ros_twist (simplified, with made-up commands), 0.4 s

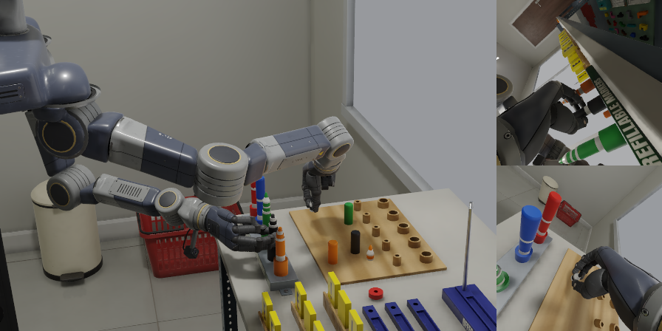R 610 -200 69, 0 0 -100, 29 96 0, 6, tips 15 36 123, 24 59 125, 6 56 124, -10 43 56, -22 42 51. L 458 -287 71, 94 -35 -6, 35 94 0, 16, tips 15 -30 125, 24 -61 126, 7 -62 126, -10 -40 66, -21 -39 60. Base. Camera -190 -1640 905, 37 83 -41, 91 -42 -4

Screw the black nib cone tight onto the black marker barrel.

right_twist: {linear: {x: -0.176, y: -0.109, z: 0.109}, angular: {x: 0.03, y: 0.03, z: 0.41}}
right_gripper: {position: 0.000}
right_thumb: {thumb_x: 0.001, thumb_y: 0.013, thumb_z: -0.005}
right_index: {index_x: -0.001, index_y: -0.007, index_z: -0.001}
right_middle: {middle_x: 0.001, middle_y: -0.006, middle_z: -0.002}
right_ring: {ring_x: 0.000, ring_y: 0.000, ring_z: 0.000}
right_little: {little_x: 0.000, little_y: 0.000, little_z: 0.000}
left_twist: {linear: {x: 0.000, y: 0.000, z: 0.000}, angular: {x: 0.00, y: 0.00, z: 0.00}}
left_gripper: {position: 0.000}
left_thumb: {thumb_x: 0.003, thumb_y: -0.032, thumb_z: -0.009}
left_index: {index_x: -0.002, index_y: 0.012, index_z: -0.003}
left_middle: {middle_x: -0.002, middle_y: 0.012, middle_z: -0.006}
left_ring: {ring_x: 0.000, ring_y: 0.000, ring_z: -0.005}
left_little: {little_x: -0.001, little_y: 0.000, little_z: -0.005}
cmd_vel: {linear: {x: 0.000, y: 0.000}, angular: {z: 0.000}}
